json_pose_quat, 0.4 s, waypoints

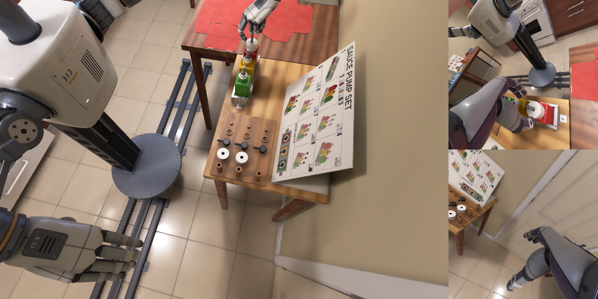R 431 -397 1193, 0 0 -100, 100 0 0, 96, tips 15 -12 123, 21 106 124, 4 106 125, -13 107 122, -28 104 102. L 570 373 1030, 0 1 -100, 79 62 0, 52, tips 16 -13 124, 24 -80 125, 6 -80 125, -10 -40 62, -22 -39 56. Base. Camera 656 -356 1626, -12 38 -92, 97 23 -3
{"right": {"position": [0.431, -0.397, 1.193], "rotation": [0.001, -0.707, -0.707, 0.000], "gripper": 0.096, "thumb": [0.015, -0.012, 0.123], "index": [0.021, 0.106, 0.124], "middle": [0.004, 0.106, 0.125], "ring": [-0.013, 0.107, 0.122], "little": [-0.028, 0.104, 0.102]}, "left": {"position": [0.570, 0.373, 1.030], "rotation": [0.004, -0.438, -0.899, -0.003], "gripper": 0.052, "thumb": [0.016, -0.013, 0.124], "index": [0.024, -0.080, 0.125], "middle": [0.006, -0.080, 0.125], "ring": [-0.010, -0.040, 0.062], "little": [-0.022, -0.039, 0.056]}, "base": [0.000, 0.000, 0.000]}

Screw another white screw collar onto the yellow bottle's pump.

{"right": {"position": [0.430, -0.396, 1.194]}, "left": {"position": [0.580, 0.298, 1.059], "rotation": [0.000, -0.161, -0.987, -0.002], "gripper": 0.053, "index": [0.024, -0.081, 0.125], "ring": [-0.010, -0.040, 0.064], "little": [-0.022, -0.039, 0.058]}}
